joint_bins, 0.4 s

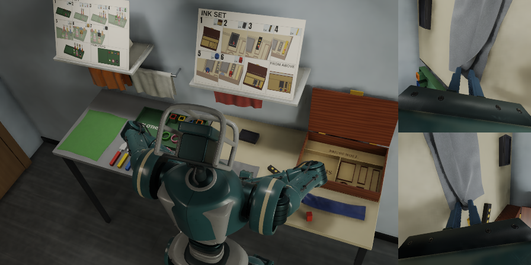R joints 63 18 -114 124 12 -99 26, 342 -34 23, 67 0 -74, 74 -1 67, 17. L joints 71 47 -125 136 1 -83 23, 349 171 24, 67 0 -74, -74 0 -67, 18. Torso joints 429. Base. Camera -568 -419 1512, 56 36 -75, 39 -91 -15

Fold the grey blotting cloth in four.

131 133 144 138 156 129 120 46 140 134 137 139 164 133 117 53 128 128 128 128
